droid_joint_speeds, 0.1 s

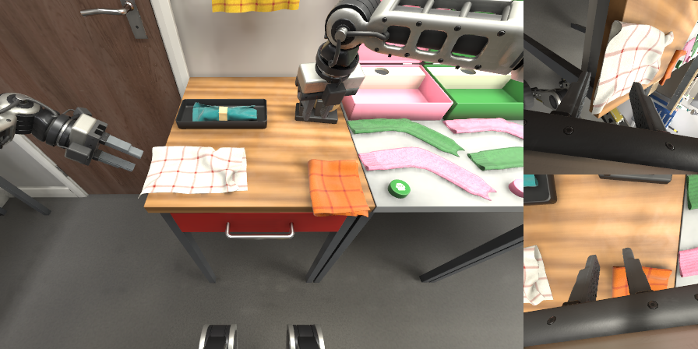R joints 93 31 -96 87 -99 76 48, 545 -120 926, 26 4 -97, 18 -98 1, 31. L joints 57 57 -69 62 -50 78 -9, 482 308 838, 1 -76 -64, 0 -64 76, 51. Torso joints 385. Base. Head 0 52. Camera 115 0 1251, 62 0 -79, 0 -100 0

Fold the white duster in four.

[0.00, 0.00, 0.00, -0.01, 0.00, 0.00, -0.01, 0.72, -0.06, -0.13, -0.04, 0.00, -0.02, -0.10, 0.07, 0.54, 0.000, 0.000, 0.000, 0.00, 0.00, 0.00]
